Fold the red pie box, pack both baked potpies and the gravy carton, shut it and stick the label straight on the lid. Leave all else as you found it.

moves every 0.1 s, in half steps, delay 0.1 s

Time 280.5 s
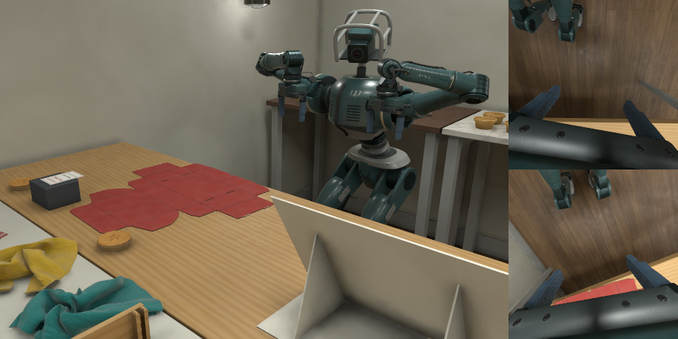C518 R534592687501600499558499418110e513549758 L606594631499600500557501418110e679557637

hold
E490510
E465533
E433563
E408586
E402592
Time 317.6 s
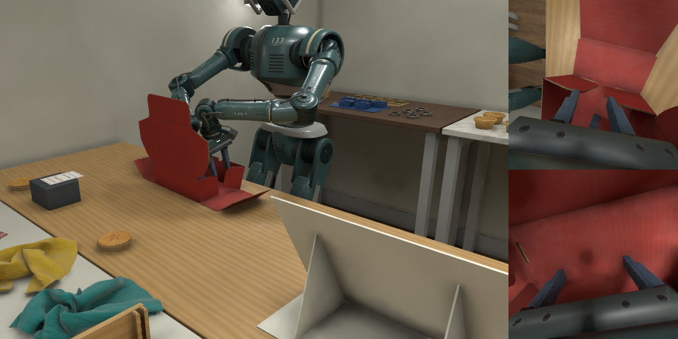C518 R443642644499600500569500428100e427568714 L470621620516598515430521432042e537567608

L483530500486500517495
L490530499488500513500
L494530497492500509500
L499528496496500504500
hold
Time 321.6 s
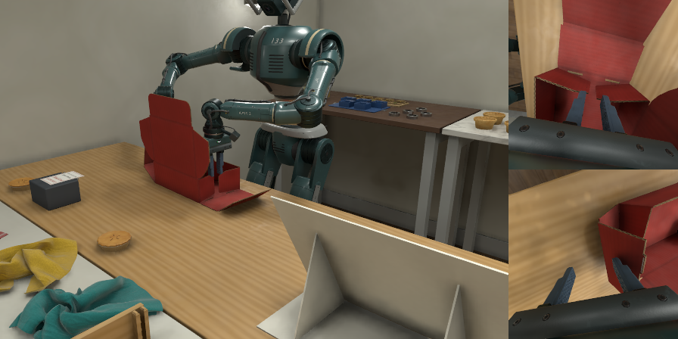C518 R411621687499590456566467432065e412551783 L466624620500600501428500431027e541569608

R558484437493500490500e489514454
R557492438e488514444
R553504442
R546516450500500500496
R533528463501500501500
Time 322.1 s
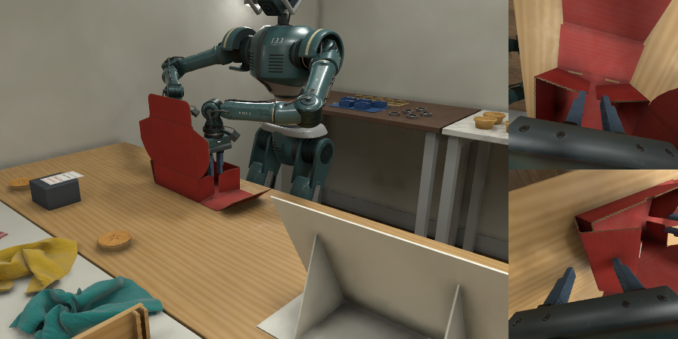C518 R426616672504587451563459434066e410556771 L466624620499600501428500431027e541569608

R521538476504498504494
R508546489513498510500
R501548496522500518491
R500548497524500524500
R500548497524500524488
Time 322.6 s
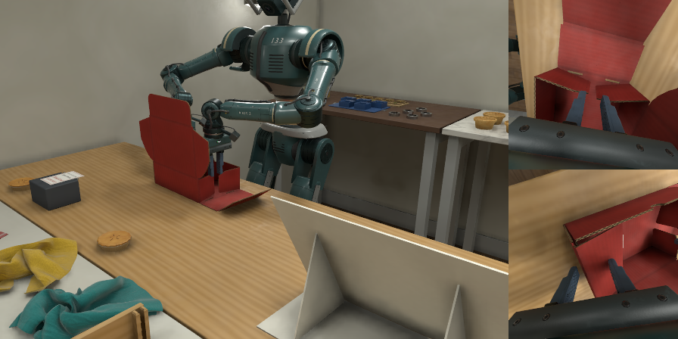C518 R432625666498590457566469432047e411562759 L466624620500600501428500431027e541569608

R497544497522500521500
R494540500519500518469
R493532504514500514500
R493526504510500507500
R493524504507500504500
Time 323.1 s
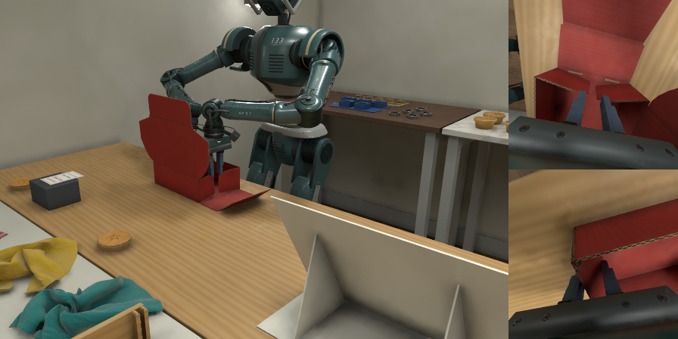C518 R431634667481595474569494428024e413566748 L466624620499600501428500431027e541569608

R494522503506500503500
R496520501504500501500
R496518501
hold
R499516501
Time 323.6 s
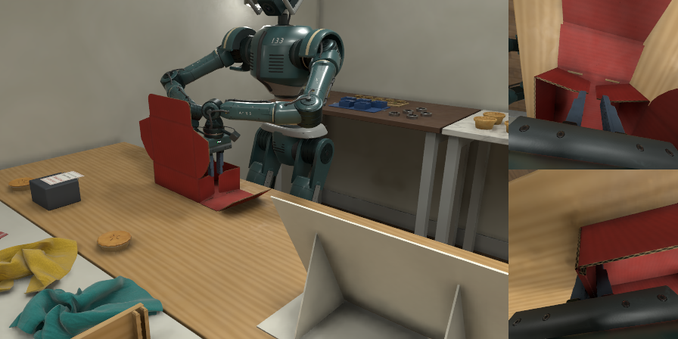C518 R430636668477595478569500428010e413567746 L466624620499600501428500431027e541569608

R497522503
R496532507
R494538509e503506503
R495540511
R493542513
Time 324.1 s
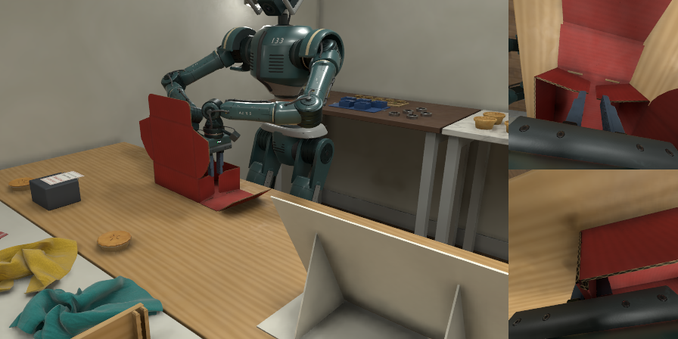C518 R430639668477595477569499428010e414568747 L466624620499600501428500431027e541569608

R492550514
R492546514
hold
hold
hold
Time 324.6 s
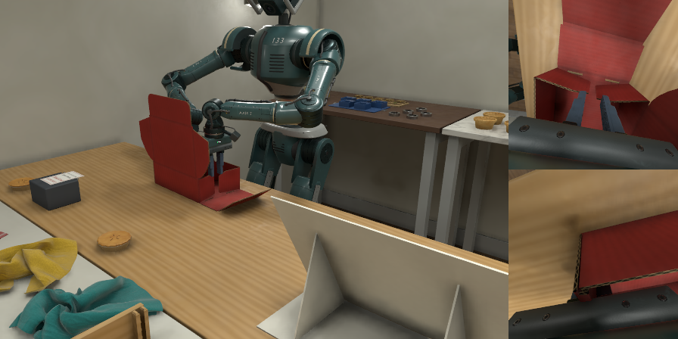C518 R430640668478595479569500428009e414568746 L466624620499600501428500431027e541569608

R489536512 L498498490499500496497
R490532510 L495470482500496497500
R490526507 L497444472503484503500
R490520504 L511434466506470506500
R492514503 L535456458507454510500
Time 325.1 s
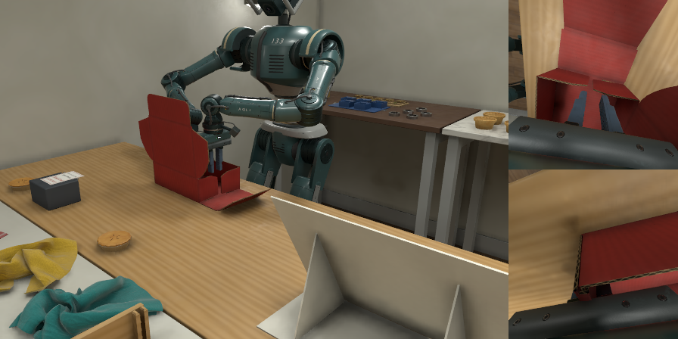C518 R430641669480596480569500428009e414568746 L466617617499600501431500428024e541566606

R493510502 L557482452509442511500
R494508500 L571498452510436513500e606498485
L573502453512436514500e607494492
L570508453512438514500e608492501
L568514452510438513500
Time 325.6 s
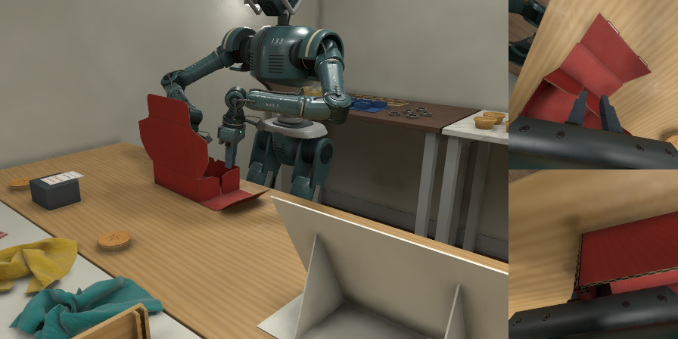C518 R430640669479596480569500428009e414568746 L481611605486599506475503403024e563565602

R494510500 L566522452510436513500
L561528454509436514500
L557534452509438514500
L556538454512438514500
L552544458512436514500
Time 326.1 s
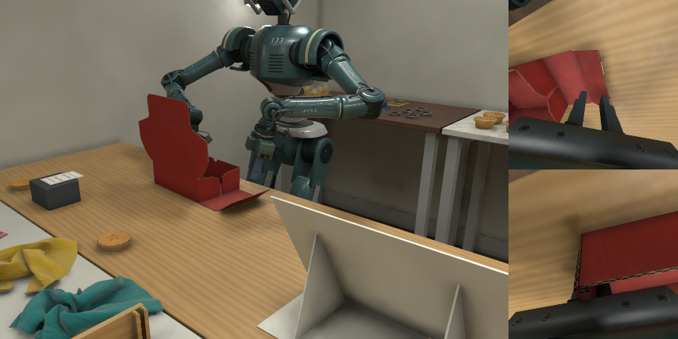C518 R430640669479596480569500428009e414568746 L498617593471596503531513406024e588562606

L543552467510440513500
L524566484506458508500
L503574500503476506500
L492568509501490501500
L489552512500498500512
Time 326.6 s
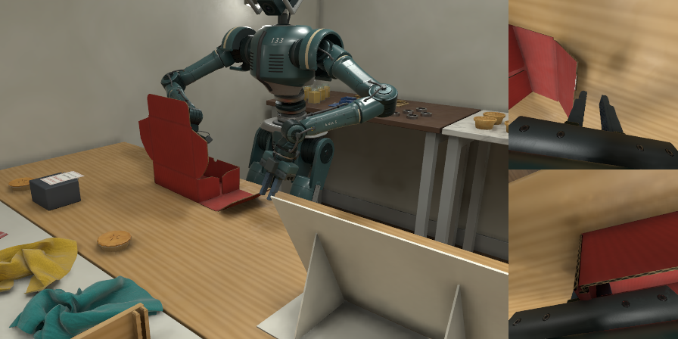C518 R430640669479596480569500428009e414568746 L507632586462592496566524429024e597562610

L481522520
L472496529500500500524
L465470533
L465456533503500503520
L467444532504500504500
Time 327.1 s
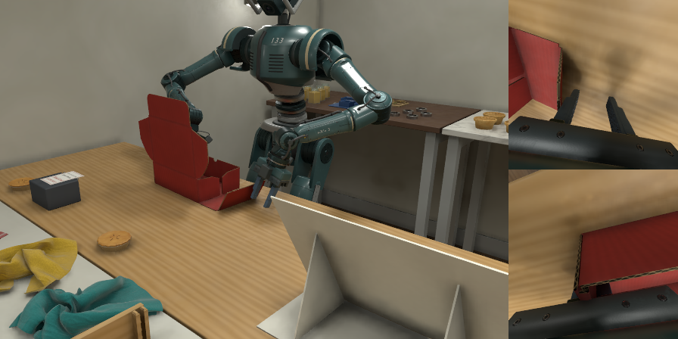C518 R430640669479596480569500428009e414568746 L501635592461592496567525430050e594567611

L467440532506500506507e491488489
L461440537509500508500
L453448546510500510500
L446460553512500511500
L442472558513500512500
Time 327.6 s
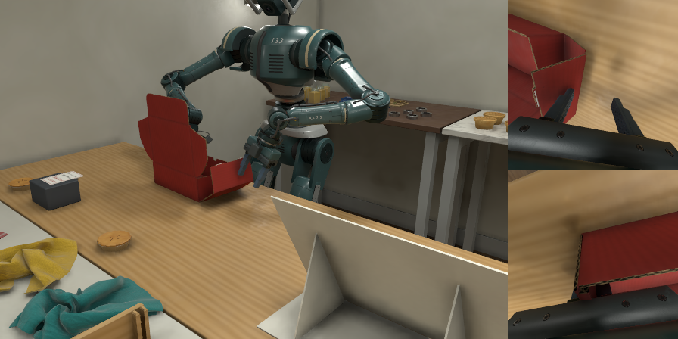C518 R430640669479596479569500428009e414568747 L492621602456590501565533432065e591565609

L440484559
L439492560
L443502556501500501500
L453514549500500500497
L467528535
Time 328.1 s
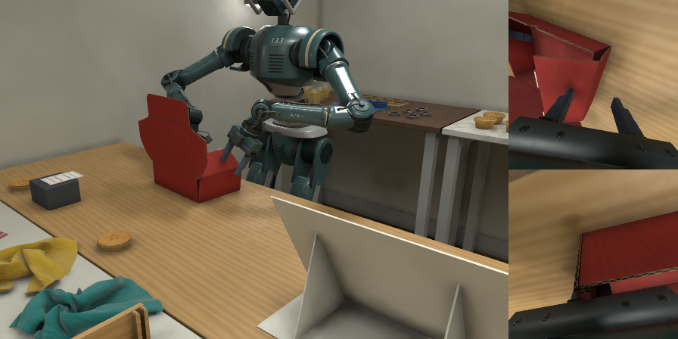C518 R430640669479596479569500428009e414568747 L477616617451587506563541434066e579574609

L478538523496500496494
L489544512488500489500
L496546504481500479491
L497548500477500475500
L499548499476500476488
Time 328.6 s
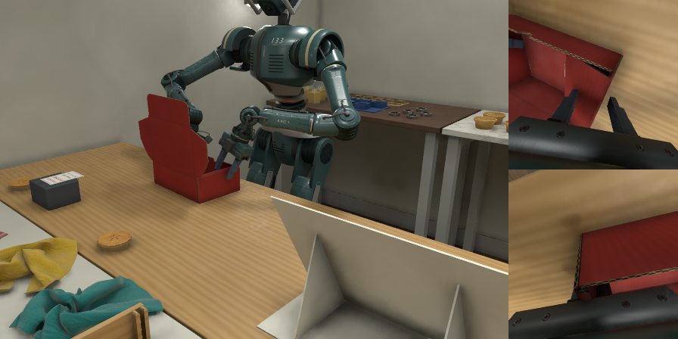C518 R430640669478596480569500428009e414568746 L472625623457590499566531431048e569580612

L500544497478500479500
L503538497481500482490
L506530494487500488490
L507528493493500490490
L508526491494500492490
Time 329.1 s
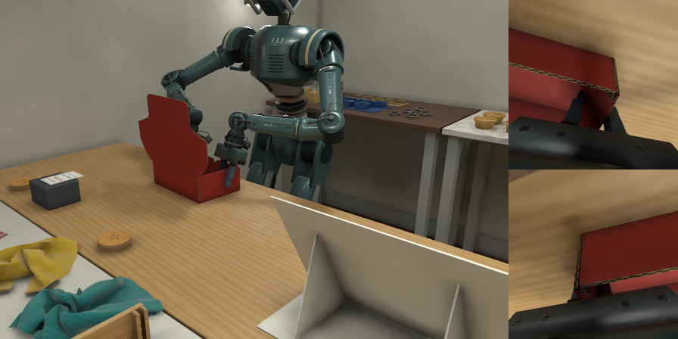C518 R430640669478596480569500428009e414568746 L472634622473595482569506428029e560583614

L510522490494500492490e497496497
L508516491497500494490
L506514494500500497492
hold
L503514497
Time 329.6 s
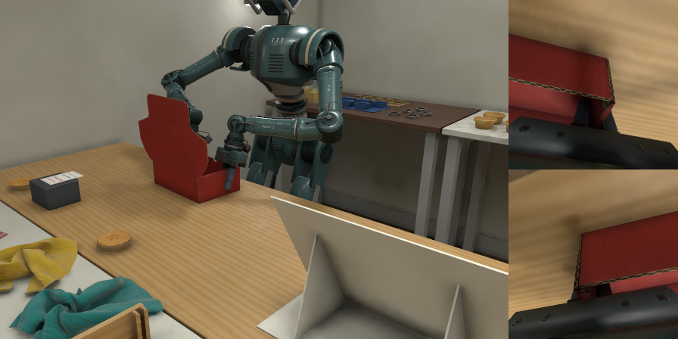C518 R430640669478596480569500428009e414568746 L473636621477595479569501428012e559583614

L506522497
L508532497500500497497
L511538494
L511540494
L515546493
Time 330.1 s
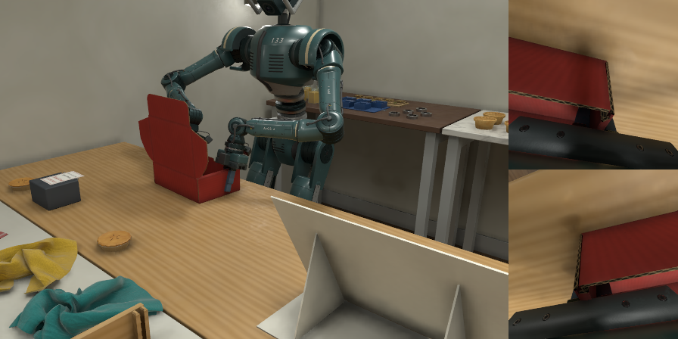C518 R430640669478596480569500428009e414568746 L474638621477595479569501428010e559583614

L517554491
L515552493
hold
hold
hold
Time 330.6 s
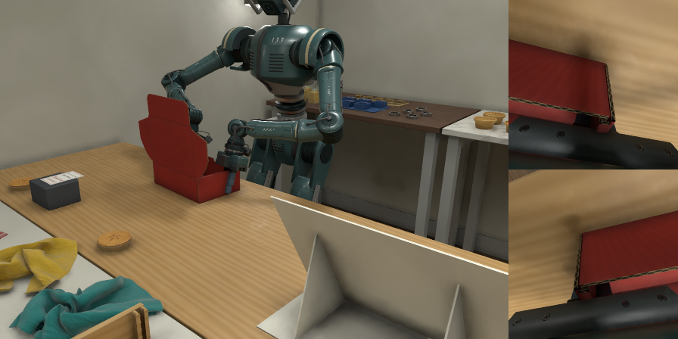C518 R430640669478595480569500428009e414568746 L474640621478596480569501428010e559584615

hold
hold
R496500499499498501512 L506520494496500501512
R497490497 L499496496
R497478494 L496480496
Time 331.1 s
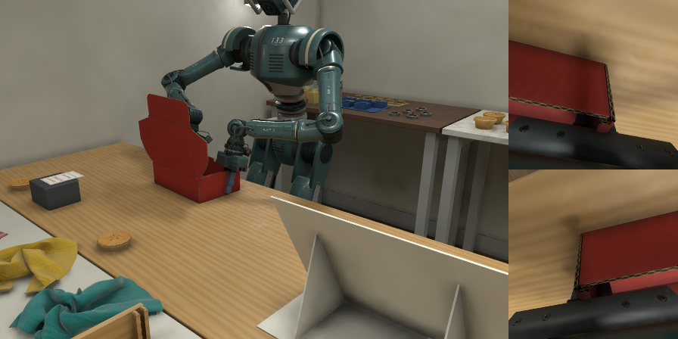C518 R430640669479596480569500428014e414568746 L474640621479596481569500428010e559584615

R499470496496500501500 L494470497
R500478500 L499476499
R500492500
hold
hold
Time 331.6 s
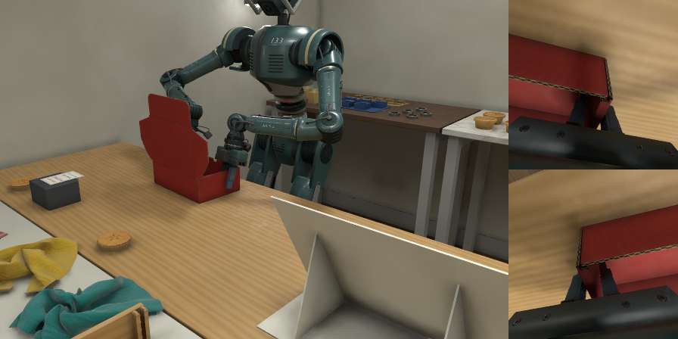C518 R429635668478595479569500428021e413566747 L474635621478595479569500428022e559583614

hold
hold
L501500501
R501504501
hold
R500502500 L500500500
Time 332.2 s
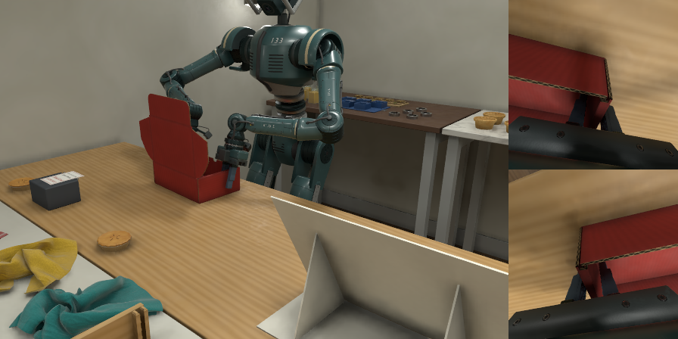C518 R430636668478595478569500428021e413566747 L474635621478595479569500428022e559583614

hold
hold
R500472500 L500466500
R500442500 L500428500
R500420500e483462500 L504404493e494466475
R500414500e483458497 L511402483e501460470
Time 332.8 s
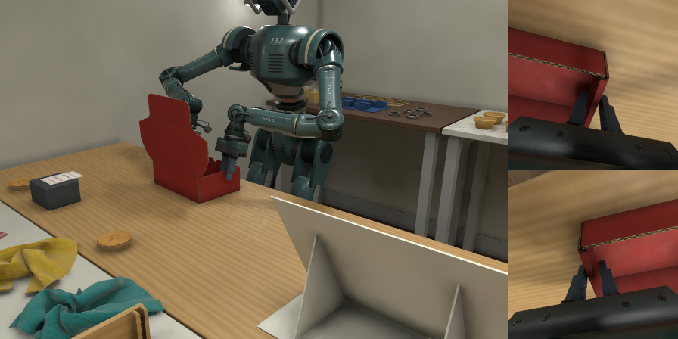C518 R430628668478595478569500428021e412564747 L474625621478595479569500428022e559581612

R500416500e486460497 L526418459
R501428501 L541440434500498500500
R500458500 L554468418500488500500
R500486500 L558488411500480500540
R500500500 L561500408500476500540
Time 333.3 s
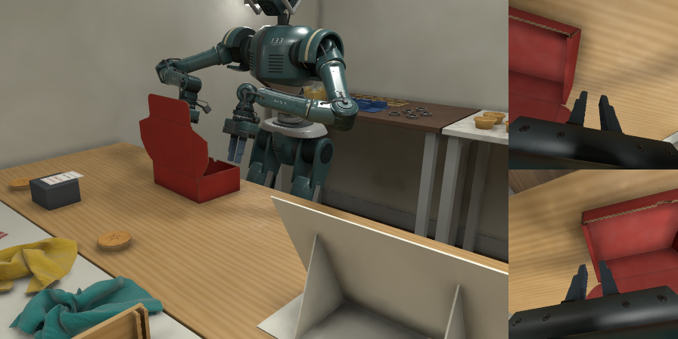C518 R430611668478595478569500428021e409555747 L484609606479595477573500432022e567571605

L559502407499474499540
L561502408499474499540
L561500408500474500540
L566500414500474500540
L572500420497474500540e551466502
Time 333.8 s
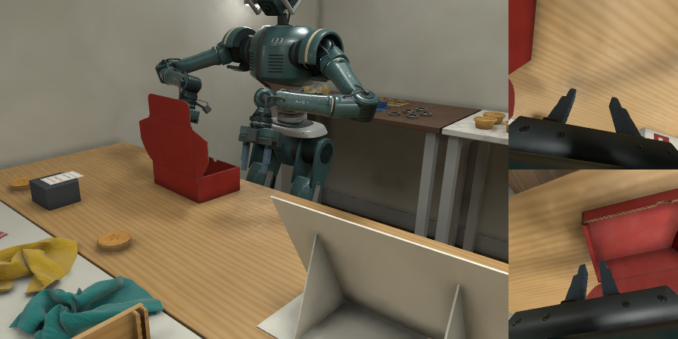C518 R430611668478595478569500428021e409555747 L500609582484595473587500450064e581564605

L582500429497474500540
L591500440499476499532
L598500453500476500500
L601500461500474500500
L603500466499474499500
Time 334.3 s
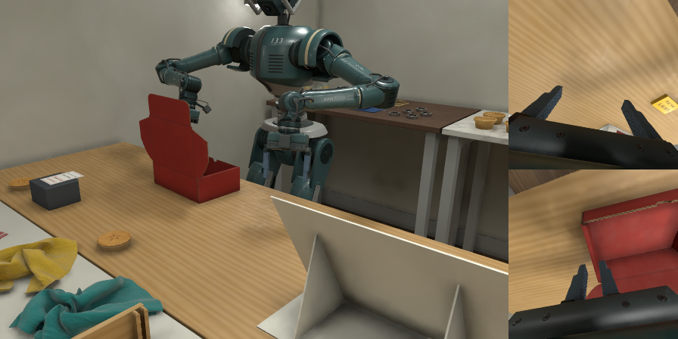C518 R430611668478595478569500428021e409555747 L523609565491595469596500472108e597554607

L603500466499476499500
L603498466499476501500
L604498467499474501500
L606500468499474499500
L604502470499474499500
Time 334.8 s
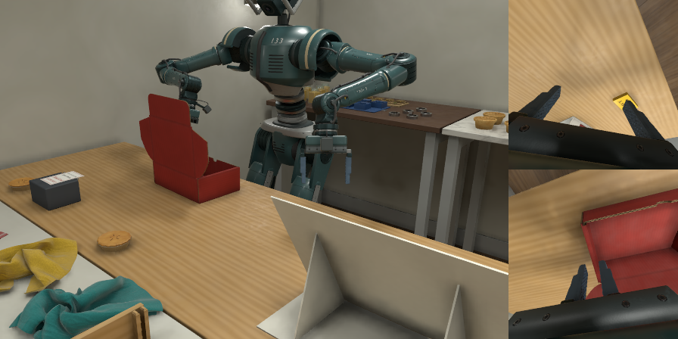C518 R430611668478595478569500428021e409555747 L551609556499594467600500495109e611538613

L606502477500476500500
L609502488500476500500
L610502501500474500500
L608502512500474500500
L608504521499474499500
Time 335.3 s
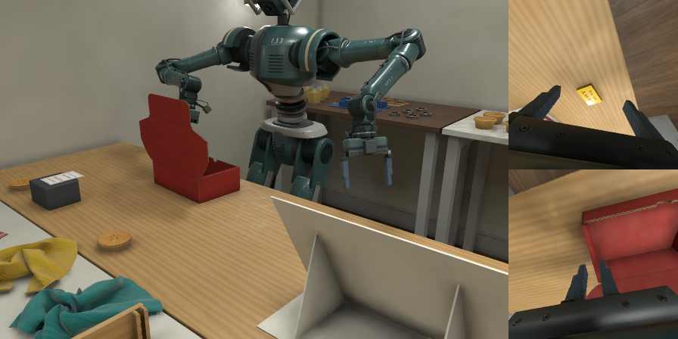C518 R430611668478595478569500428021e409555747 L579609553506594468598500518109e617521619

L607506525499476499500e512456528
L604506528500476500500
L604504528500474500500
L607506531500474500500
L605506529500476500500
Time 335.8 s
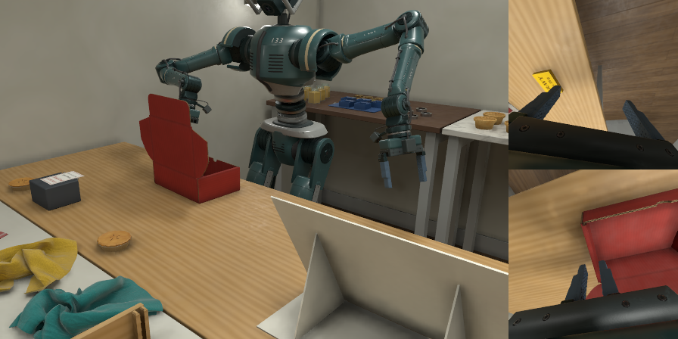C518 R430611668478595478569500428021e409555747 L607611559514594469591500540109e620509627

L604504528500476500500
L598504525500476500500
L590504522500478497500
L572504520500482497500
L541502512
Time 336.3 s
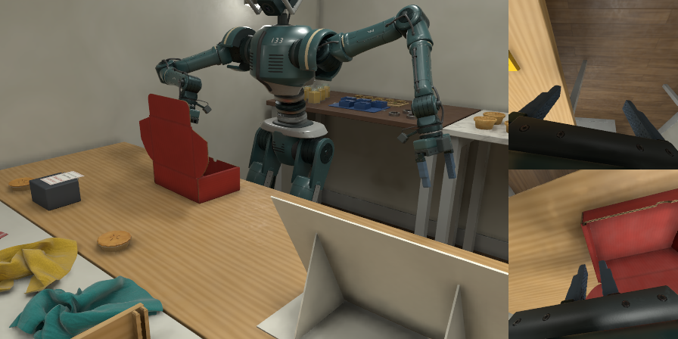C518 R430611668478595478569500428021e409555747 L633612566520594472581500559109e621505631

hold
L500500500500500500500
hold
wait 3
R499498499
hold
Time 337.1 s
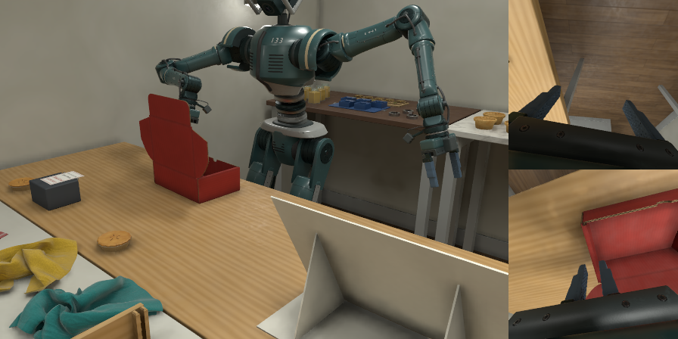C518 R430611668478595478569500428021e409555747 L636612567521594473579500561109e622505632

hold
hold
B499501498
B498502494
B497505486
B495508479
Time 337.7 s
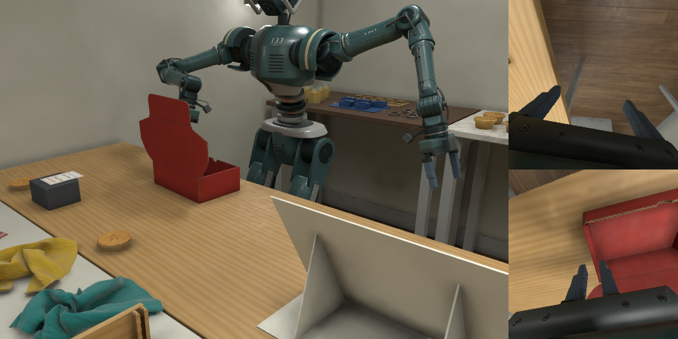C518 R429610669478595479569500427021e409555748 L635612566521594473580500560109e622505631

B494511471
B492513464
B491515457
B489518451
B488520445
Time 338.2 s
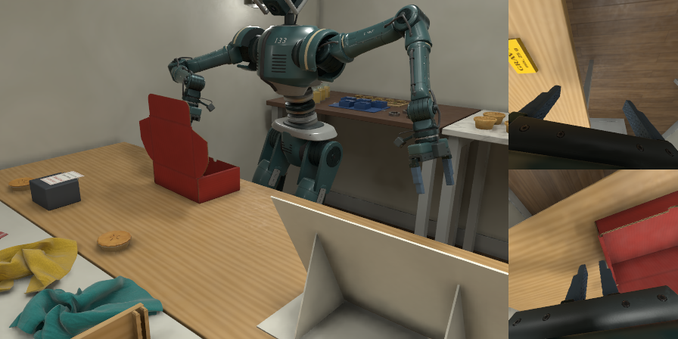C518 R431610680475595482559500419021e419555760 L621612552517594470587500549109e617505620

B487522439
B486524434
L500500500 B486526430
B485528426
B484529423
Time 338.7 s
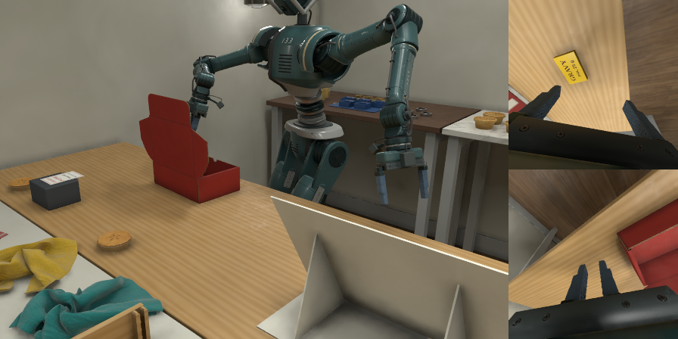C518 R437610700471595488538500407021e444555780 L592612530510594467596500527109e605505599

B483530419
B483531416
B483531415
B483532414
B482532413
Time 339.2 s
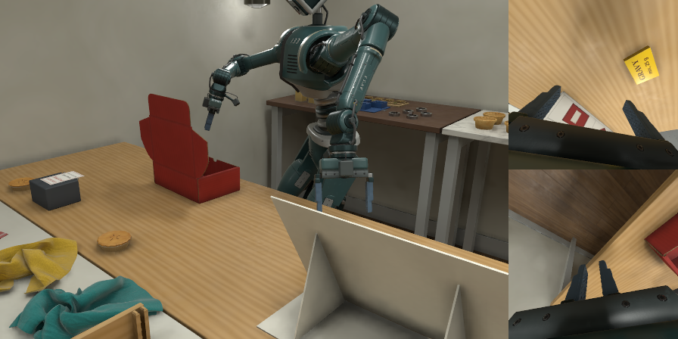C518 R452610723469595497509500400021e481555796 L549612514499594466600500497109e581505576

B482532414
B483532415
B483531416
B484530419
B484529422
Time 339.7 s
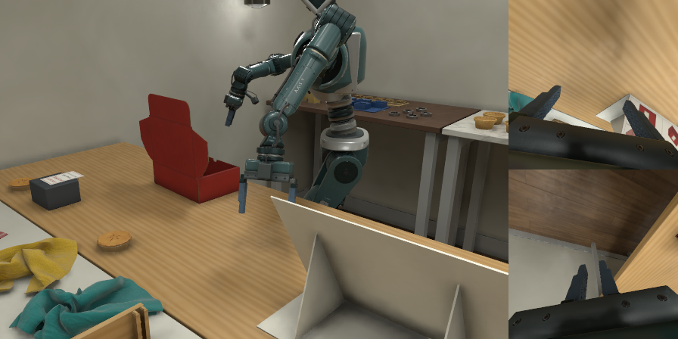C518 R473610740470595507477500403021e524555801 L501612512489594468594500466109e551505560

B485528425
B485526429
B486524434
B487522439
B488520444
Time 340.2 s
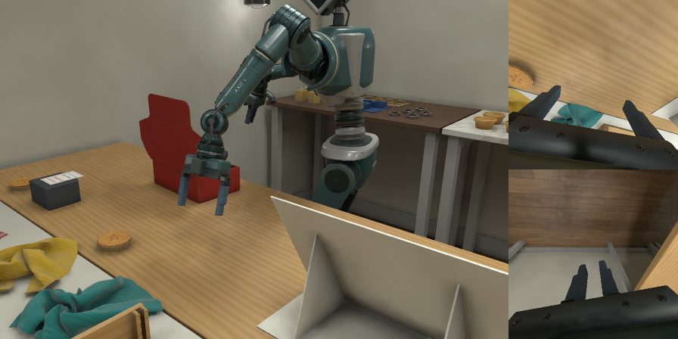C518 R495610749473595514453500412021e561555794 L462612522481594472582500443109e522505555

B490518451
B491516458
B492513464
B493510471
B495508478
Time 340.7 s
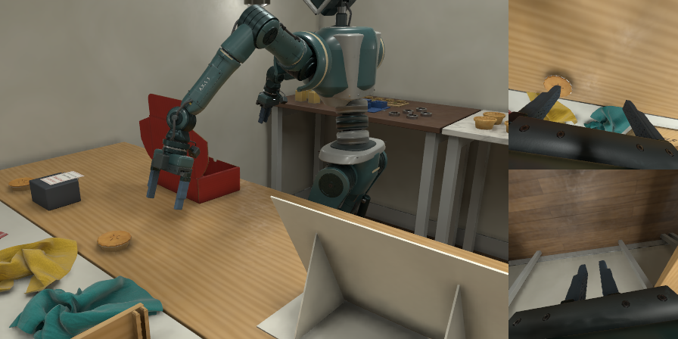C518 R509610752475595519439500421021e583555785 L439612533476594475572500430109e503505556

B497505485
hold
hold
hold
hold
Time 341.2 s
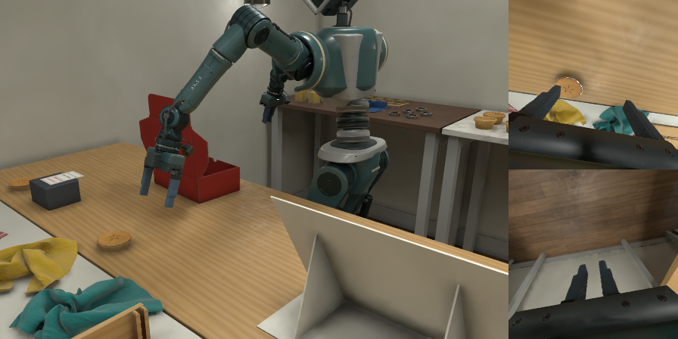C518 R512610753476595520436500423021e588555782 L435612536475594476569500428109e498505557

L472510497
L441518494
L416528492
L406532490
L411540490
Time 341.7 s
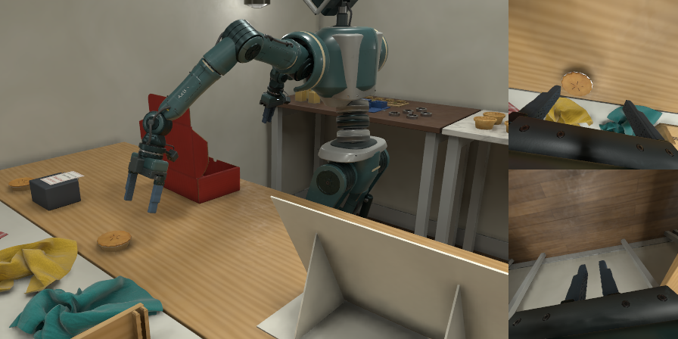C518 R512610753476595520436500423021e588555782 L421616535476594476569500428109e493513557

L423544491
L448548494
L473546496
L492530496
L499510498
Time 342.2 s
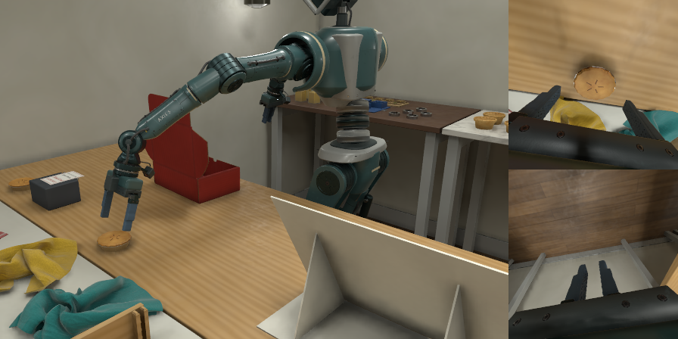C518 R512610753476595520436500423021e588555782 L407628533476594476569500428109e481534562

hold
hold
hold
hold
L495518494
L491534489
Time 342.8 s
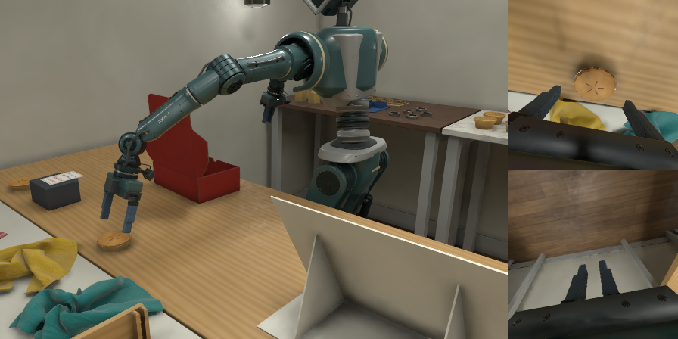C518 R512610753476595520436500423021e588555782 L407629533475594476569500428109e481535563

L492544491
L495540494
L497534497
L498526501500500500496
L500514500
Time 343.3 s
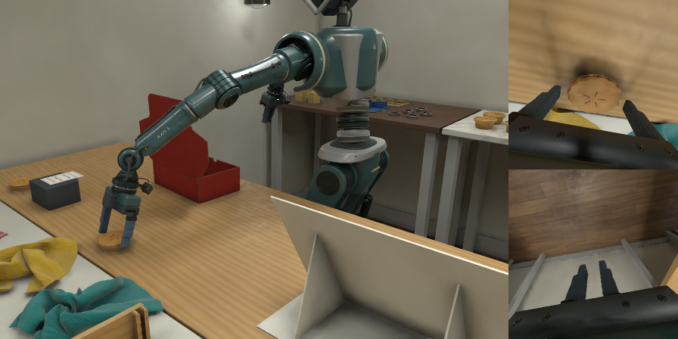C518 R512610753476595520436500423021e588555782 L405639531475594476569500428109e478545567

L500504500500500500496
hold
L500500500500500500496
hold
L500500500500500500496
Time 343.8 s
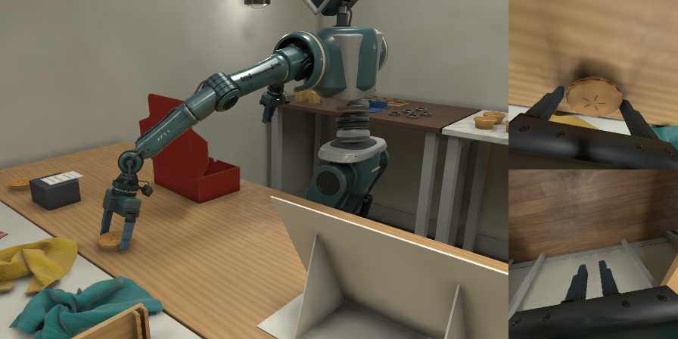C518 R512610753476595520436500423021e588555782 L405640531475594476569500428097e477547568

hold
L500500500500500500496
hold
L500500500500500500496
hold
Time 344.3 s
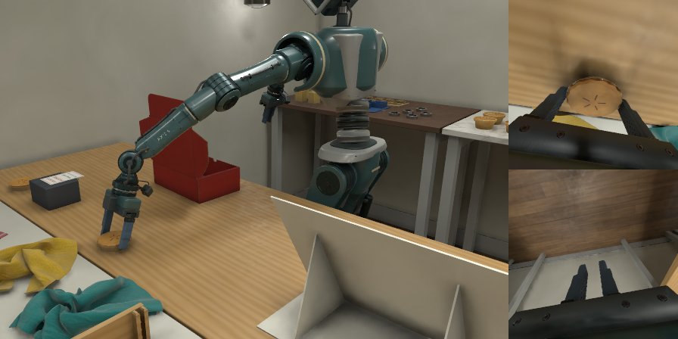C518 R512610753476595520436500423021e588555782 L405640531475594476569500428088e477547568

L500500500500500500496
hold
L500500500500500500496
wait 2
L501476502
L507450502500500500496
L527430504
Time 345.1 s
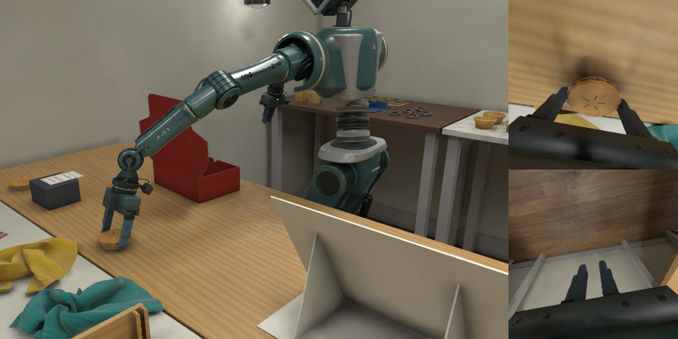C518 R512610752476595520436500423021e588555782 L405637531475594476569500428085e478545567

L549432512
L571448517
L585466521
L588478521
L585480521
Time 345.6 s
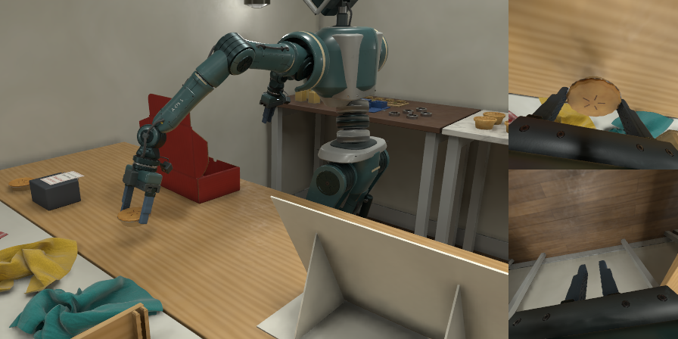C518 R512610753476595520436500423021e588555782 L422623535475594476569500428085e487521559

L575484518e530442499
L562486516
L535492510
hold
hold
